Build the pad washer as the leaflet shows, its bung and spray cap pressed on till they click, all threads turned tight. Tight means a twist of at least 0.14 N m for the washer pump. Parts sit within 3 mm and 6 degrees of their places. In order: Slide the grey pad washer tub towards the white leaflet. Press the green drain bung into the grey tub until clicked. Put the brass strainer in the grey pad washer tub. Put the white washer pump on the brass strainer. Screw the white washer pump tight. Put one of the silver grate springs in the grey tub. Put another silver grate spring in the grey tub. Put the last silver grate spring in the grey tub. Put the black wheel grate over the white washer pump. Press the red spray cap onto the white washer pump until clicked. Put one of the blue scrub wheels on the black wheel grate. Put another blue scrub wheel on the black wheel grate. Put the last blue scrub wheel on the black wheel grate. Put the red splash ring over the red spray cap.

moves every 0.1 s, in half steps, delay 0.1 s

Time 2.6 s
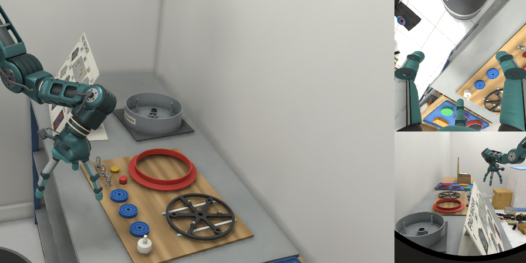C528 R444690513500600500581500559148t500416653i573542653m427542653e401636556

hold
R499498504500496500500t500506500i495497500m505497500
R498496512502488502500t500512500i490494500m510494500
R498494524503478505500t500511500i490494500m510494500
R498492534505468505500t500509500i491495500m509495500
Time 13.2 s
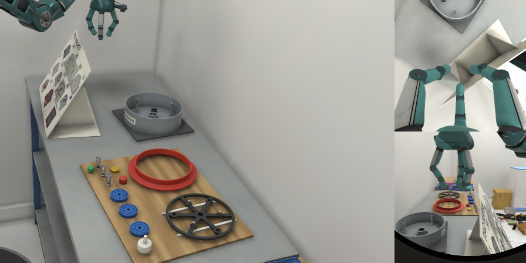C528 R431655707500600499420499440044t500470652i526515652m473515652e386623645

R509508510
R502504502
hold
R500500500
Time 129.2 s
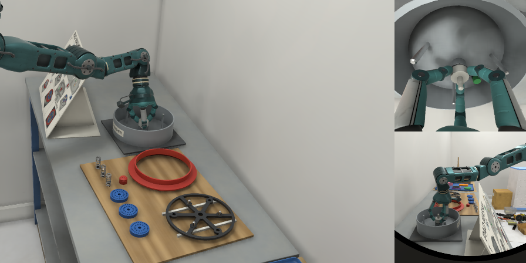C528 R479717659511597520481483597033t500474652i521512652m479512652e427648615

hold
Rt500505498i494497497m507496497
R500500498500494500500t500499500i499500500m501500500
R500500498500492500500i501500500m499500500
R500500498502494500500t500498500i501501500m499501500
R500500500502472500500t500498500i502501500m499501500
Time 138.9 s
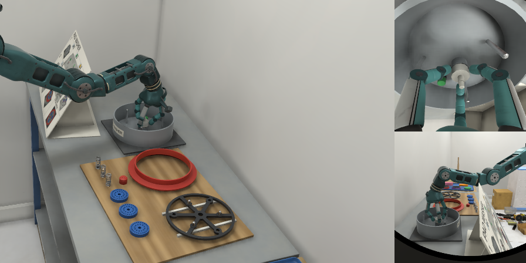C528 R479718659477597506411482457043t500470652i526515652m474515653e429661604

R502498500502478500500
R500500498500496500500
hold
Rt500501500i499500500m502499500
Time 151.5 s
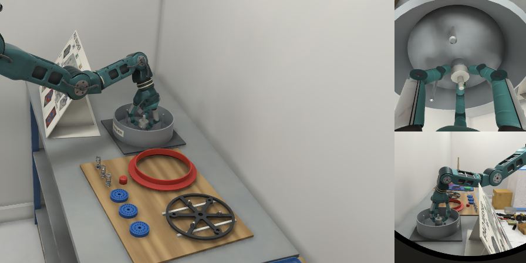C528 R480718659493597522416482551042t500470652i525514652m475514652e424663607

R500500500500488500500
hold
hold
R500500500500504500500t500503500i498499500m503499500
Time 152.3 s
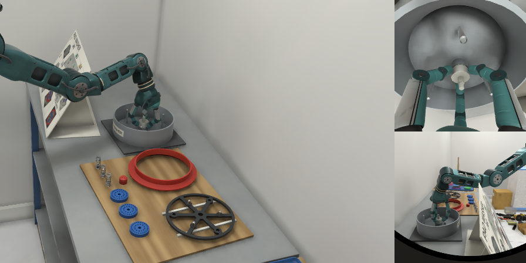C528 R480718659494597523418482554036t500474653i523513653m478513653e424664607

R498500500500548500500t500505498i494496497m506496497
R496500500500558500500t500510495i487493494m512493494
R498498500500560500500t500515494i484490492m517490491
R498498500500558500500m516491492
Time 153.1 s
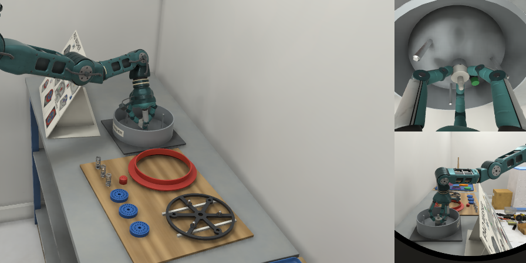C528 R479718659511597521476483596032t500475652i521512651m479512652e426650614

hold
hold
Rt500510496i489494495m512493494
R500496500t500503499i496498499m504497499
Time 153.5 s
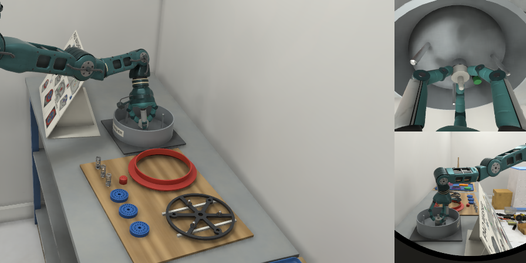C528 R479718659512597520480483596033t500475652i521512651m479512652e426649615

Rt500499500i501500500m499500500
R500494500t500499500
R500482500t500498500i501501500m499501500
R500468500t500498500i502501500m498501500
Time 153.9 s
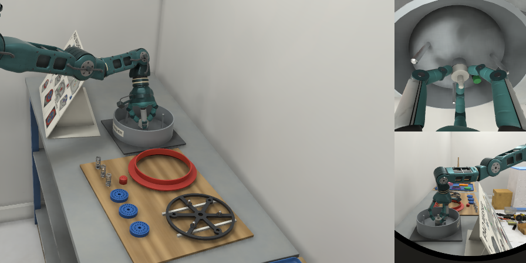C528 R479716659512597520481482596036t500473653i523513652m478513652e426649614

R500452500t500497500i503501500m497502500
R502442500502504500500i502501500m497502500
R510454501506520496500i502501500
R522476501511538489500m498501500
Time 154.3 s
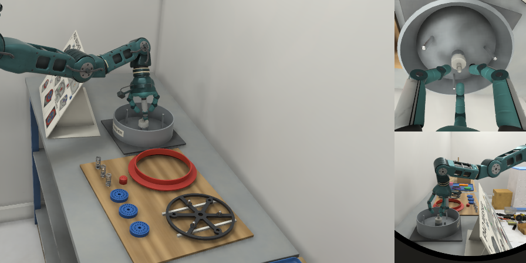C528 R480705659515597522487480597042t500470653i525515652m475515652e427650614

R528494502515552489500
R532506500519560491500
R532510498520564495500
R526510494520564499500
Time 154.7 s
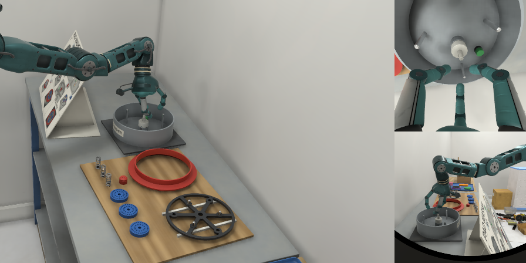C528 R487706659531592524527467591044t500470653i526515652m474515652e429647613

R524504493522564501500
R519506489522564503500
R515502487522564505500
R515498485522564507500
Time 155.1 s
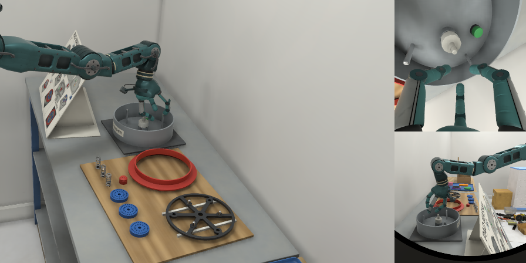C528 R492706657541589521566455561044t500470653i526515652m473515652e433647610

R511496485523562511500
R509492483525562511500
R507492482525562513500
R505490478525562513500
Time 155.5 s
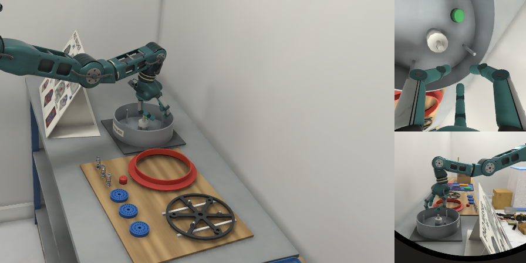C528 R494705654543589517588455515044t500470653i526515652m473515652e435652604

R503488478525562515500
R501488476525560515500
R498486474525560515500
R496486474525562517500
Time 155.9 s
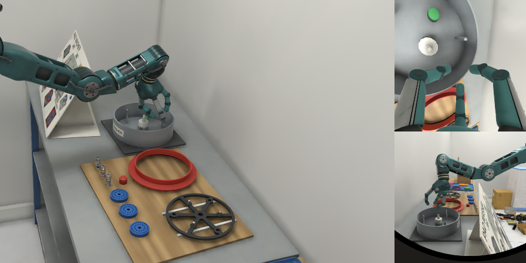C528 R494702648540591514588467465044t500470653i526515652m473515652e435661597

R494486472525560517500
R492486470523560517500
R490486469523562517500
R488486467523562517500
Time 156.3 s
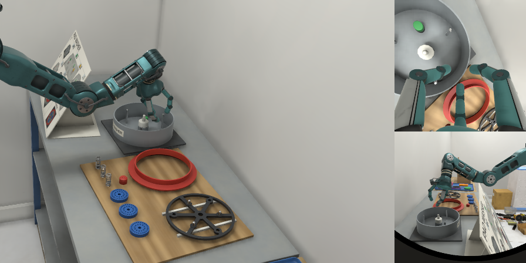C528 R492699642535593514564487424044t500470653i526515652m473515652e432670589

R482488463523560517500
R480488461521562519500
R477488457519562519500
R473490453519562519500
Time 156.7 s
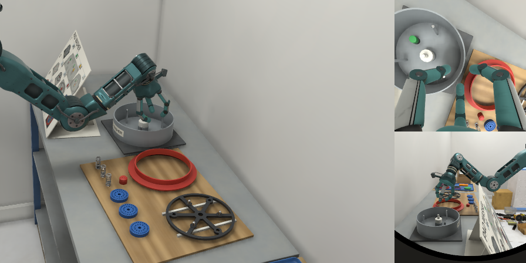C528 R488696634529595514523508403044t500470653i526515652m473515652e427679582

R467492450517562519500
R461494444515564519500
R450500435511564519500
R440506427507562522500
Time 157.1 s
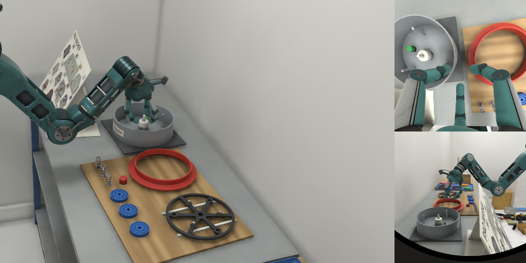C528 R479695621522597514473519406044t500470653i526515652m473515652e419688575

R429516418501560524500
R419526413497554524500
R417536415493542522500
R421542423491532521500
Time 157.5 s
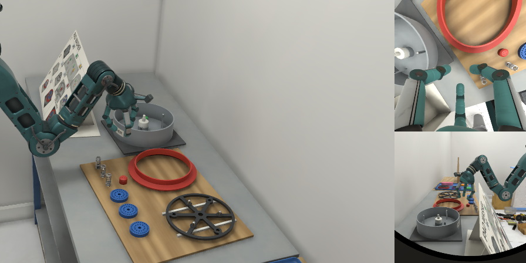C528 R462700602510599508436512424044t500470653i526515652m473515652e407696568

R434544436491524517500
R447542451491516513500
R466536468493508510500
R481528483496504506500
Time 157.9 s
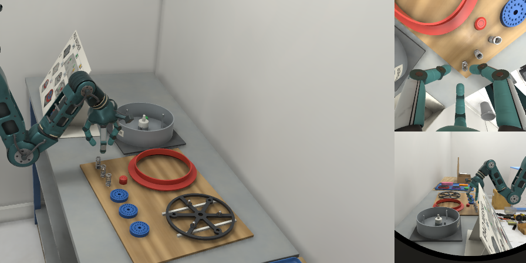C528 R449709591500600502425501433044t500470653i526515652m473515652e395700562

R492516494498502502500
R498504498
hold
hold
R502506500t500503500i499499501m502499500
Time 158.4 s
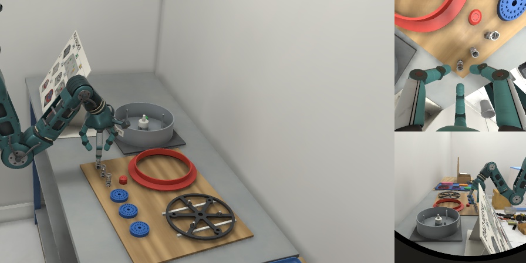C528 R449711590500600501425501434044t500470653i526515652m473515652e393701561

R502512502498500500500t500505500i497498501m504497500
R502516502t500505500i496498500
R500514500498498500500t500505500i495497500m504497500
R500514500t500505500i495497500m504497500
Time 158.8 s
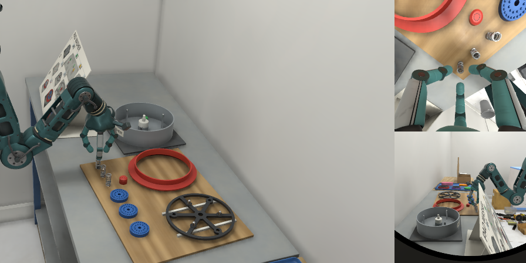C528 R449713590500600500425500434036t500475653i523513653m477513653e392701561

R500514500t500501500i499499500m501499500
R500514500t500505498i494496497m506496497
R500514500t500501500i498499500m502499500
R500514500t500504499i494497498m505497498
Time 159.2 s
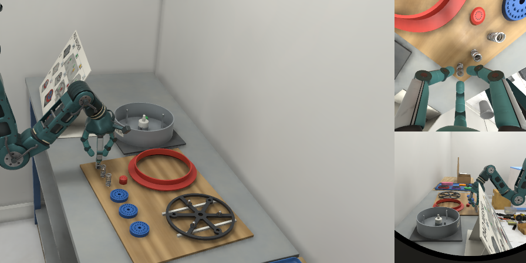C528 R449716590500600500426499433026t500479652i518511651m481511651e390702560

R500512500t500507497i491495496m509495496
R500508500t500499501i501501501m499500501
hold
R500500500t500495502i506504503m494503503
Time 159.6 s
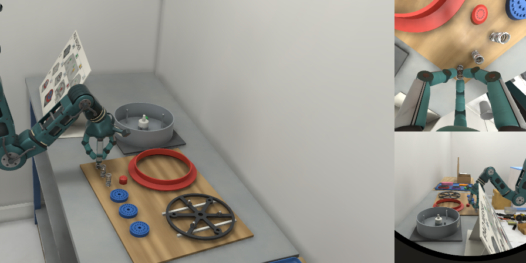C528 R449719590500600500426499433021t500481652i516509652m484509651e388702559

Ri503502501
Rt500503500i498499500m502499500
Rt500505500i496497500m508496500
Rt500505500m509495500
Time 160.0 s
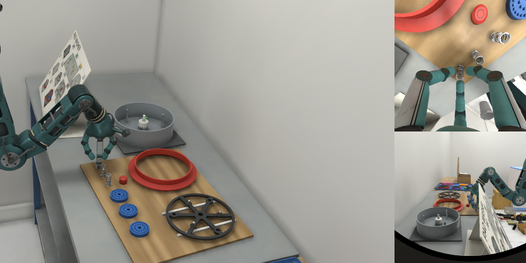C528 R449719590500600500426499433024t500480653i518510652m482510652e388702560

Rt500505500i496497500m504497500
Rt500505500i495497500m503498500
Rt500501500i499499500
Rt500504498i494497497m507496497
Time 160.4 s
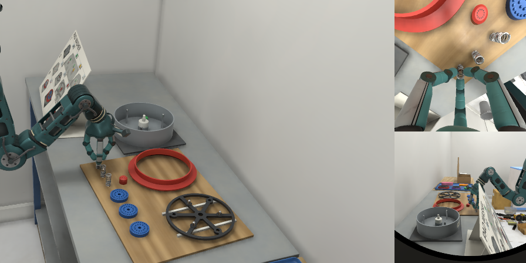C528 R449718590500600500426500433013t500485653i514508653m488507653e388702560

Rt500508495i489494493m512493493
R500498500t500511494i486492491m515492491
R500486500
R500470500i487493493
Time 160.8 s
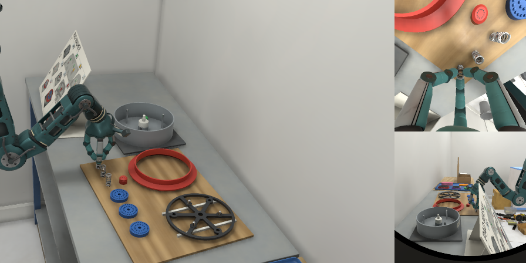C528 R449718590500600500426499433011t500485652i513507652m490506652e389702560

R500450500m513493492
R502434502
R510430505502498498500
R521438513502494494500
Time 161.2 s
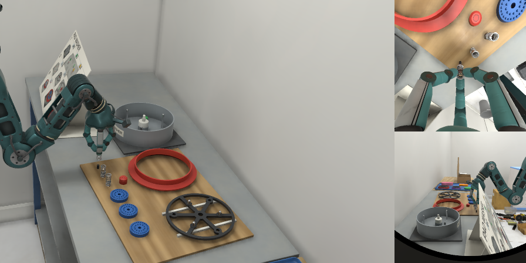C528 R449706591500600500426500433011t500486652i513508652m490506652e399699564

R548460529505486488500
R573482546509476477500
R592490559510468469500
R600488566512462463500
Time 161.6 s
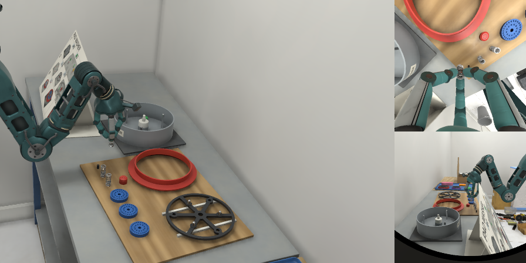C528 R462699598513599505436512424011t500486652i513508652m490506652e407696567

R590478563513456457500
R573462554511452453500
R549440541507452451500
R526420531505452454500
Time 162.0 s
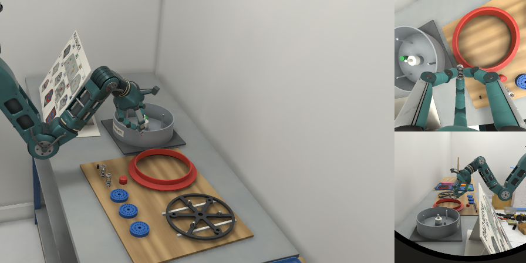C528 R481692612538590521473533410011t500486652i513508652m490506652e412693568

R503402516501452454500
R484388505499454454500
R470382496496458458500
R459382490494462464500
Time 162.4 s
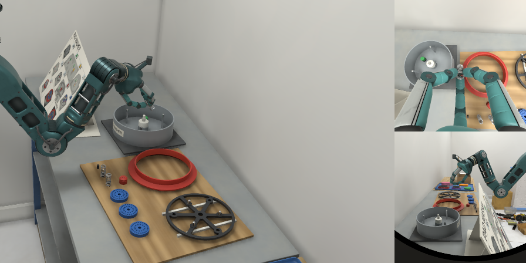C528 R481669615556573539518535408011t500486652i513508652m490506652e421689567

R455382485492466468500
R451384481492468470500
R449386477492472474500
R446386475493476478500
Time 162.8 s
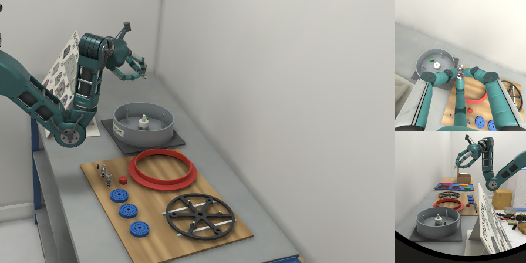C528 R471642612562560550548522415011t500486652i513507652m490506652e438674566

R442386475493478482500
R442392475493480490500
R451412483498488508500
R468442494504498526500
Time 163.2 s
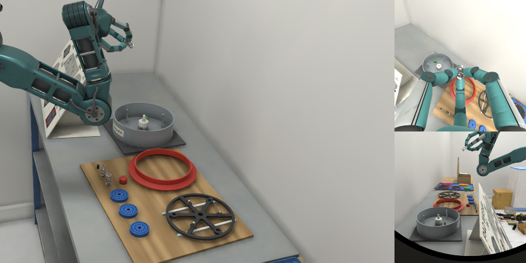C528 R458618607560556557563511423011t500486652i513507652m490506652e454649562

R503504514508514542500t500508496i489493494m510494494
R536566534511528551500t500507497i492494496m508495496
R553598547511536549500t500508496i490494494m509494495
R559606549507538544500t500509496i489493494m511493494
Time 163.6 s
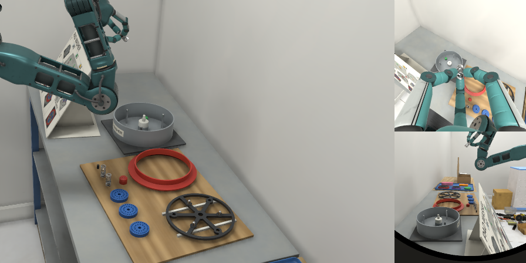C528 R460623611547569555545534418011t500485652i513508652m490506652e449657568

R559608545502540540500t500510495i487492493m512492493
R559608543500542536500
R559606543498542532500
R559606545496542528500
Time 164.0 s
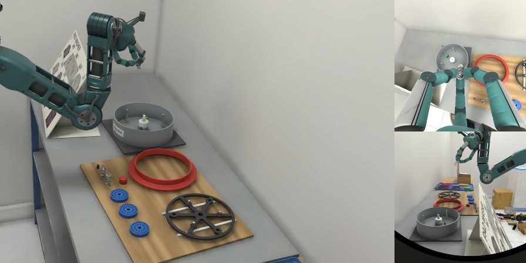C528 R475650622538583541502543410011t500486652i513508652m490506652e436673576

R557604545494540526500
R553598543491538523500
R546582535491534519500
R538566528493528512500
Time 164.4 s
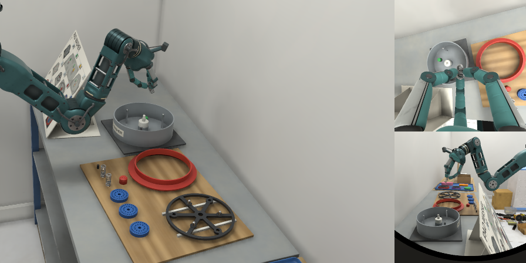C528 R485669630531591527473536411011t500486652i513508652m490506652e429678582

R527546518494520508500
R517530513496512506500
R508514506498506502500
R502504502
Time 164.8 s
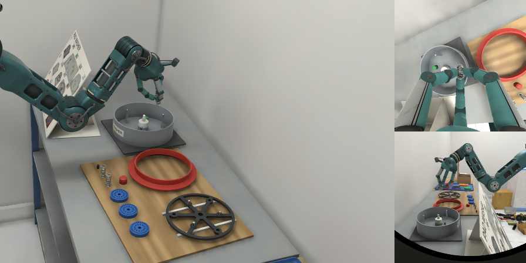C528 R490678633527594520459530414011t500486652i513508652m490506652e428678584

hold
R500500500
R500502502
R501504512498498500500
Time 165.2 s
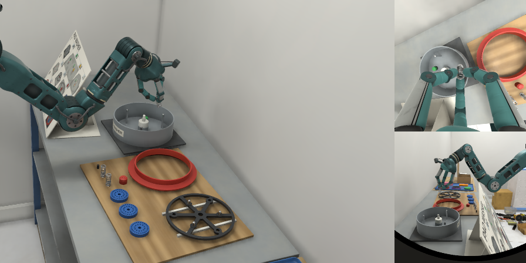C528 R490679634528594520459530414011t500486652i513508652m490506652e427678584

R503508524496494500500
R506514540494490502500i488492493
R509520556492484502500i488492493
R512524571490478503500i488491493
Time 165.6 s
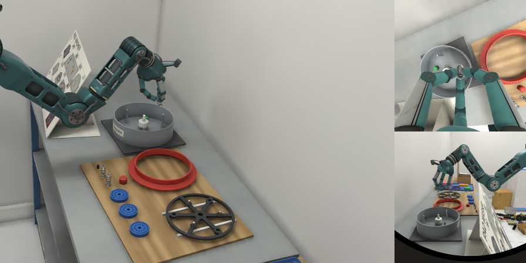C528 R491682642525595517465526410011t500486652i513508652m490506652e428674589

R513530581488476505500i488491493
R513536585488476503500i488491493
R513540581488476501500i488491493
R510542566490480501500i488491493
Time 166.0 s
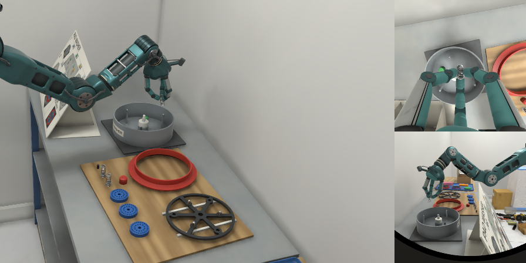C528 R494690660520597512482515403011t500486652i513508652m490506652e432663599

R507542548494486500500i488491493m512492493
R504536528498492500500i488491493m512492493
R503526514500494500500i488491493m512492493
R502514504i488491493m512492493
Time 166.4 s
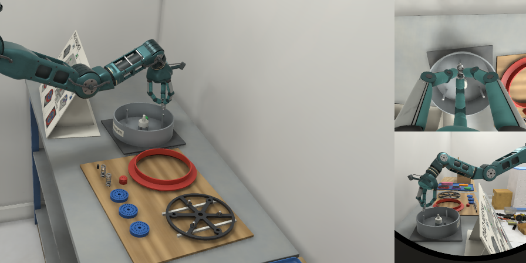C528 R495698667518598510490512401011t500486652i513508652m490506652e433657603

Ri488491493m512492493
Ri488491493m512492493
R500500500i488491493m512492493
R500502500i488491493m512492493
R500510500i488491493m512492493
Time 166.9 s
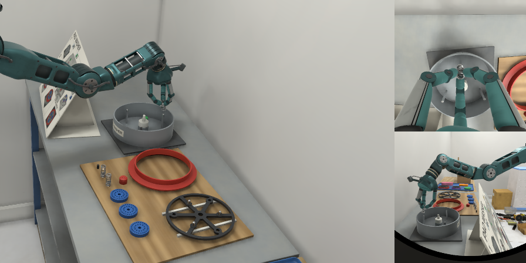C528 R495699667518598510490512401011t500486652i513508652m490506652e433658602

R502520500i488491493m512492493
R502520500i488491493m512492493
R500516500i488491493m512492493
R500516500i488491493m512492493
